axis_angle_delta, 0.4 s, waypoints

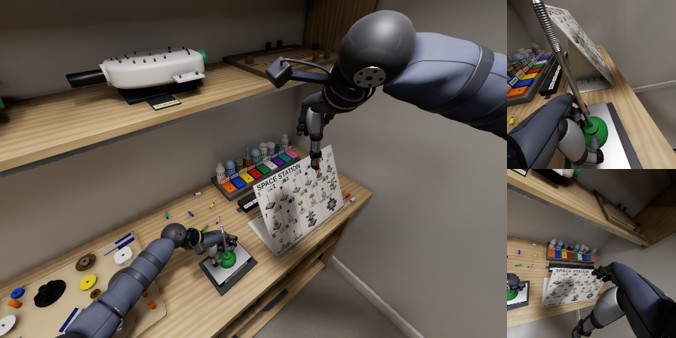R 493 -129 527, 0 0 -100, 100 0 0, 96, tips 15 -12 123, 21 106 124, 4 106 125, -13 107 122, -28 104 102. L 496 76 57, -27 -32 -91, -74 67 -1, 26, tips 16 -19 107, 17 -75 108, 6 -44 73, -10 -39 63, -21 -39 58. Base. Head -2 41. Camera 135 -3 775, 76 -3 -65, -3 -100 0

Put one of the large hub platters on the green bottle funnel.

right position: 0.0 0.0 0.0
left position: 0.0 0.1 2.8; gripper: 2.6; thumb: 0.0 0.0 0.0; index: 0.0 -0.1 0.0; middle: 0.0 0.0 0.1; ring: 0.0 -0.1 0.2; little: 0.0 0.0 0.1
base: 0.0 0.0 0.0
